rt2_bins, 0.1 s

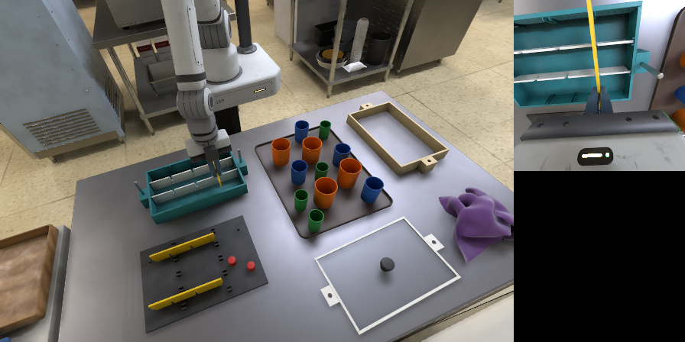R 479 -141 81, 11 0 -99, 0 100 0, 3. Base. Camera 990 -162 649, -62 17 -76, 35 93 -7

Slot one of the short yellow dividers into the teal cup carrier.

0 128 128 123 128 129 129 255 128 128 128
